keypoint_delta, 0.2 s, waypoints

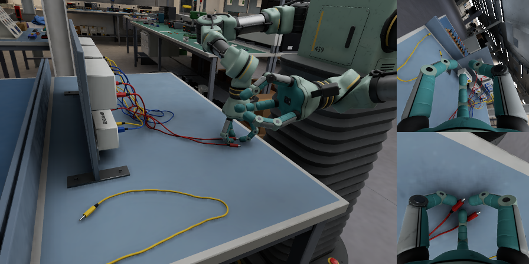R 148 382 705, 7 100 1, 27 -1 -96, 25, tips 0 -21 132, 17 10 133, -18 10 133. L 105 169 451, -95 10 -30, -10 -99 -3, 26, tips 0 21 147, 18 -10 147, -18 -11 147. Base. Camera 384, 4 46 89, 100 -8 0

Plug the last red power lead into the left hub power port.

R500501500502500491497501509t500504500i496498500m504498500 L500500500500505500500496500t500500500i500500500m499499500 B500500500
